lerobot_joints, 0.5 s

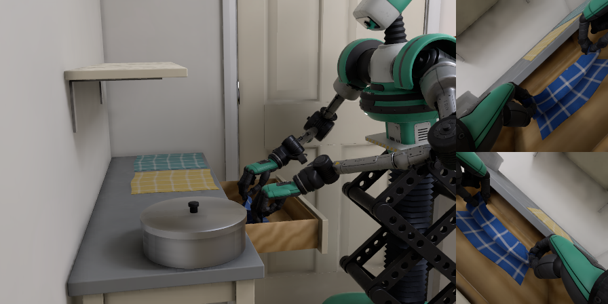R joints 29 35 -58 110 -12 -53 61, 501 -41 755, 35 8 -93, 90 23 36, 0, tips 20 60 115, 21 68 127, 4 61 126, -10 42 60, -22 41 54. L joints 36 59 -65 113 -6 -39 73, 508 171 754, 34 -7 -94, -91 23 -35, 0, tips 21 -57 117, 21 -68 127, 4 -60 126, -10 -40 66, -21 -39 60. Torso joints 235. Base. Camera 801 1386 1211, -16 -97 -21, -99 16 -2
{"right_j1.pos": 28.7, "right_j2.pos": 34.6, "right_j3.pos": -58.2, "right_j4.pos": 109.6, "right_j5.pos": -12.2, "right_j6.pos": -53.0, "right_j7.pos": 60.5, "right_grip.pos": 0, "right_thumb_x.pos": 19.6, "right_thumb_y.pos": 59.7, "right_thumb_z.pos": 115.0, "right_index_x.pos": 21.4, "right_index_y.pos": 67.5, "right_index_z.pos": 127.2, "right_middle_x.pos": 4.0, "right_middle_y.pos": 60.8, "right_middle_z.pos": 125.6, "right_ring_x.pos": -9.8, "right_ring_y.pos": 41.8, "right_ring_z.pos": 59.9, "right_little_x.pos": -21.8, "right_little_y.pos": 40.6, "right_little_z.pos": 54.4, "left_j1.pos": 36.4, "left_j2.pos": 58.9, "left_j3.pos": -65.2, "left_j4.pos": 113.1, "left_j5.pos": -6.2, "left_j6.pos": -39.3, "left_j7.pos": 72.9, "left_grip.pos": 0, "left_thumb_x.pos": 21.4, "left_thumb_y.pos": -57.1, "left_thumb_z.pos": 116.7, "left_index_x.pos": 21.2, "left_index_y.pos": -68.3, "left_index_z.pos": 127.2, "left_middle_x.pos": 4.2, "left_middle_y.pos": -59.8, "left_middle_z.pos": 125.5, "left_ring_x.pos": -9.8, "left_ring_y.pos": -40.4, "left_ring_z.pos": 66.2, "left_little_x.pos": -21.4, "left_little_y.pos": -39.4, "left_little_z.pos": 59.6, "t1.pos": 234.6, "forward.pos": 0.0, "left.pos": 0.0, "turn_left.pos": 0.0}

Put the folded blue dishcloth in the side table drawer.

{"right_j1.pos": 28.7, "right_j2.pos": 34.6, "right_j3.pos": -58.2, "right_j4.pos": 109.6, "right_j5.pos": -12.2, "right_j6.pos": -52.9, "right_j7.pos": 60.6, "right_grip.pos": 0, "right_thumb_x.pos": 20.4, "right_thumb_y.pos": 64.8, "right_thumb_z.pos": 111.2, "right_index_x.pos": 21.2, "right_index_y.pos": 60.0, "right_index_z.pos": 125.8, "right_middle_x.pos": 3.8, "right_middle_y.pos": 59.1, "right_middle_z.pos": 125.2, "right_ring_x.pos": -9.9, "right_ring_y.pos": 41.7, "right_ring_z.pos": 59.1, "right_little_x.pos": -21.6, "right_little_y.pos": 40.7, "right_little_z.pos": 54.5, "left_j1.pos": 36.4, "left_j2.pos": 58.9, "left_j3.pos": -65.2, "left_j4.pos": 113.1, "left_j5.pos": -6.2, "left_j6.pos": -39.3, "left_j7.pos": 72.9, "left_grip.pos": 10, "left_thumb_x.pos": 17.8, "left_thumb_y.pos": -31.7, "left_thumb_z.pos": 125.7, "left_index_x.pos": 20.8, "left_index_y.pos": -60.4, "left_index_z.pos": 125.6, "left_middle_x.pos": 4.4, "left_middle_y.pos": -59.7, "left_middle_z.pos": 125.5, "left_ring_x.pos": -9.8, "left_ring_y.pos": -40.6, "left_ring_z.pos": 66.2, "left_little_x.pos": -21.5, "left_little_y.pos": -39.0, "left_little_z.pos": 60.0, "t1.pos": 234.6, "forward.pos": 0.0, "left.pos": 0.0, "turn_left.pos": 0.0}
